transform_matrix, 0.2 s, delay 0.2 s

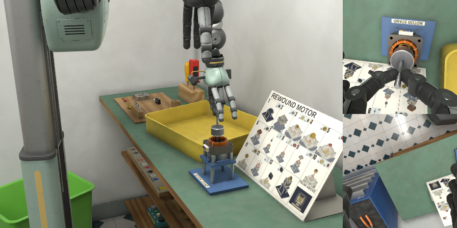R 362 -561 1348, 0 0 -100, 0 100 0, 126, tips 0 -75 145, 23 74 147, 0 74 147, -23 74 147. L 471 -96 1050, 3 -10 -99, -28 95 -10, 1, tips 0 9 145, 23 -79 145, 0 -9 146, -23 -78 145. Base. Camera 241 -1492 1528, 6 94 -32, 100 -7 -3
right matrix: -1.000 0.000 -0.002 0.362 0.000 1.000 0.002 -0.561 0.002 0.002 -1.000 1.348; gripper: 0.126; thumb: 0.000 -0.075 0.145; index: 0.023 0.074 0.147; middle: 0.000 0.074 0.147; ring: -0.023 0.074 0.147
left matrix: -0.958 -0.285 0.030 0.471 -0.286 0.953 -0.096 -0.096 -0.001 -0.100 -0.995 1.050; gripper: 0.001; thumb: 0.000 0.009 0.145; index: 0.023 -0.079 0.145; middle: 0.000 -0.009 0.146; ring: -0.023 -0.078 0.145
base: 0.000 0.000 0.000

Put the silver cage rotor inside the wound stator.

left matrix: -0.959 -0.283 0.031 0.471 -0.285 0.954 -0.096 -0.096 -0.002 -0.101 -0.995 1.015; gripper: 0.000; thumb: 0.000 -0.013 0.133; middle: 0.000 0.028 0.120; ring: -0.023 -0.077 0.145
